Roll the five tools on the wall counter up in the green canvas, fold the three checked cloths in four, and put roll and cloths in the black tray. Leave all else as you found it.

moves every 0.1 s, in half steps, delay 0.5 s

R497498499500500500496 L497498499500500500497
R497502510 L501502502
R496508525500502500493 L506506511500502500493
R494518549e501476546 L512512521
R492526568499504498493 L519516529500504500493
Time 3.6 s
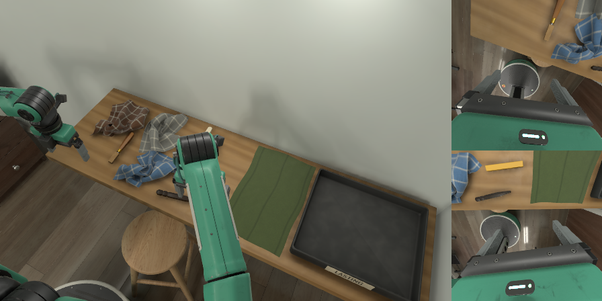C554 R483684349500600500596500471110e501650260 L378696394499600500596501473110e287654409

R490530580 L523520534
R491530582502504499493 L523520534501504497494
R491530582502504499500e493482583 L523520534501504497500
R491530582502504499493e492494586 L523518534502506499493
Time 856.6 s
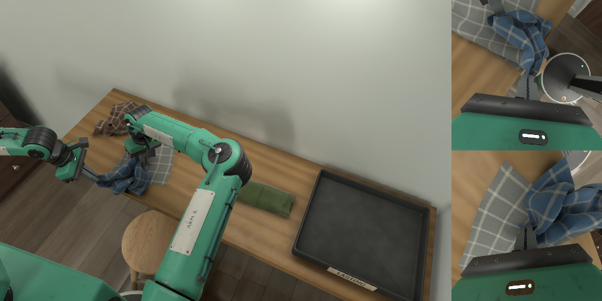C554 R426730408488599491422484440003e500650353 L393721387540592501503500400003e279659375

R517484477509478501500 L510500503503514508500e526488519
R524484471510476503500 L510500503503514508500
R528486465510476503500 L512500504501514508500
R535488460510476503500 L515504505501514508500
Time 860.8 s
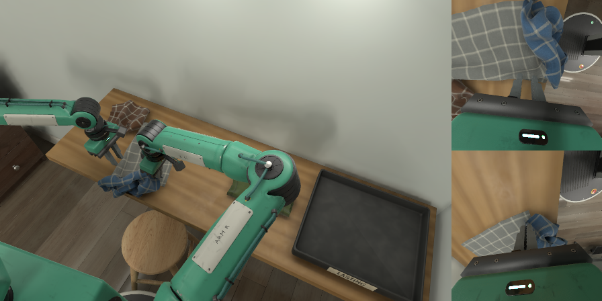C554 R442719390487599505459500409003e525640337 L408718403516598492456500410020e308652392

L511512496505500509500
L513516495507500513507
L513516495507500513500
L511514494504500511500
L509510495503500508500
L507506495502500506500
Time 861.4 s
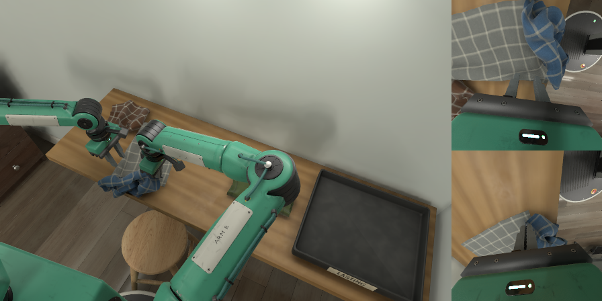C554 R442719390487599505459500409003e525640337 L409719403514599494457500410033e310651393

hold
L501500497503500501503
hold
hold
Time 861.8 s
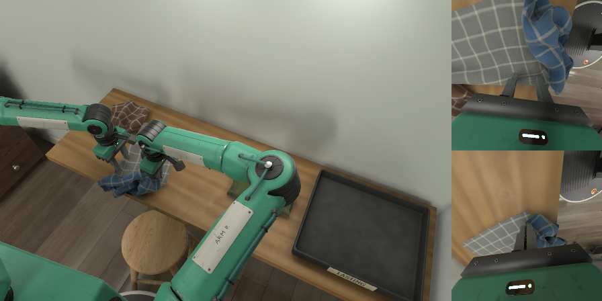C554 R442719390487599505459500409003e525640337 L411722403506600497457500410040e317651395

hold
L499498498
hold
hold
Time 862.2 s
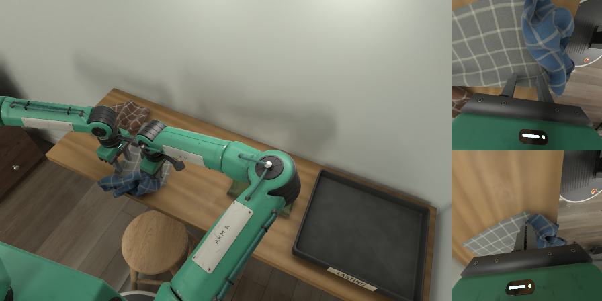C554 R442719390487599505459500409003e525640337 L412723403503600499457500410043e319650396

L499502498
L501508497
L501516497501500502500
L501522497e514504504
L499524498501500502500
L500522500501500502500
L502520499501500502500
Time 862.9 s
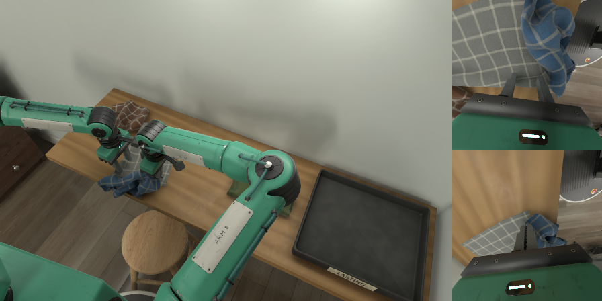C554 R442719390487599505459500409003e525640337 L412724403503600499457500410043e319651396

L501516497501500502500
L501512497
L501508497503500501497
L499504498
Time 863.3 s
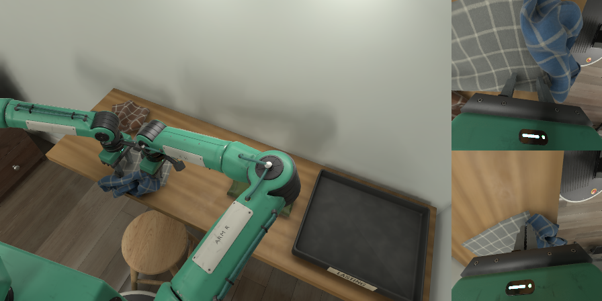C554 R442719390487599505459500409003e525640337 L412729403502600499456500410043e320651396

L499504498
L500504500500500500500
hold
hold
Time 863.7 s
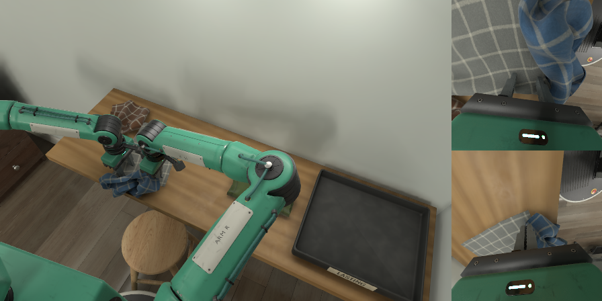C554 R442719390487599505459500409003e525640337 L412732403501600499456500410043e322653397

L499504498502500499503
hold
hold
L499504498500500500497
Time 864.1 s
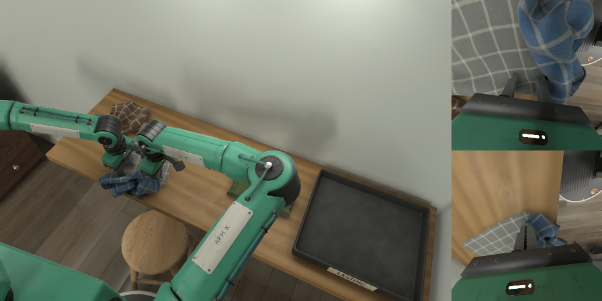C554 R442719389487599505459500409003e525640337 L412732403500600500456500410040e322653397

hold
L499504498502500499493
hold
hold
